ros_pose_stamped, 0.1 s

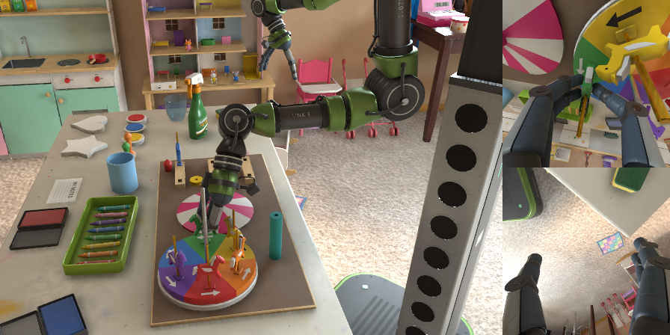R 650 -240 176, 2 0 -100, 100 0 2, 126, tips 0 -75 146, 12 74 147, -12 74 147. L 278 510 91, 31 18 -93, -74 66 -12, 9, tips 0 15 145, 12 -11 147, -12 -12 146. Base. Camera -336 1076 707, 56 -66 -50, -76 -65 0
right_pose: {position: {x: 0.6504, y: -0.2396, z: 0.1760}, orientation: {x: 0.707, y: 0.707, z: 0.006, w: 0.007}}
right_gripper: {position: 0.1261}
right_thumb: {thumb_x: 0.0000, thumb_y: -0.0748, thumb_z: 0.1456}
right_index: {index_x: 0.0115, index_y: 0.0736, index_z: 0.1467}
right_middle: {middle_x: -0.0115, middle_y: 0.0736, middle_z: 0.1467}
left_pose: {position: {x: 0.2785, y: 0.5101, z: 0.0914}, orientation: {x: -0.413, y: 0.892, z: 0.016, w: 0.182}}
left_gripper: {position: 0.0092}
left_thumb: {thumb_x: 0.0000, thumb_y: 0.0149, thumb_z: 0.1447}
left_index: {index_x: 0.0115, index_y: -0.0109, index_z: 0.1469}
left_middle: {middle_x: -0.0115, middle_y: -0.0119, middle_z: 0.1465}
base: {forward: 0.0000, left: 0.0000, turn_left: 0.000}

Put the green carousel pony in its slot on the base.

right_pose: {position: {x: 0.6504, y: -0.2397, z: 0.1762}, orientation: {x: 0.707, y: 0.707, z: 0.005, w: 0.007}}
left_pose: {position: {x: 0.2784, y: 0.5101, z: 0.1014}, orientation: {x: -0.412, y: 0.893, z: 0.023, w: 0.180}}
left_gripper: {position: 0.0147}
left_thumb: {thumb_x: 0.0000, thumb_y: 0.0184, thumb_z: 0.1447}
left_index: {index_x: 0.0115, index_y: -0.0143, index_z: 0.1469}
left_middle: {middle_x: -0.0115, middle_y: -0.0154, middle_z: 0.1464}
base: {forward: -0.0001, left: 0.0000, turn_left: 0.000}
